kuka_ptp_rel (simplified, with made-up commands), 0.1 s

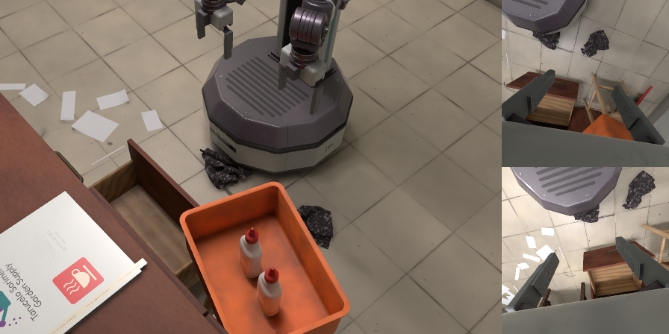R joints -1 -1 -40 108 -6 -108 46, 308 11 586, 0 0 -100, 0 100 0, 104. L joints -8 -5 28 123 0 -113 -28, 299 330 614, 0 0 -100, 0 100 0, 104. Torso joints 606. Camera 1093 950 1636, -43 -42 -80, -73 68 4

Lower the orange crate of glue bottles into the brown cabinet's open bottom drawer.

R: PTP_REL {A1 0.01, A2 -0.03, A3 0.04, A4 0.05, A5 0.00, A6 -0.16, A7 -0.06}
L: PTP_REL {A1 0.04, A2 0.01, A3 -0.02, A4 0.01, A5 0.00, A6 -0.10, A7 0.03}
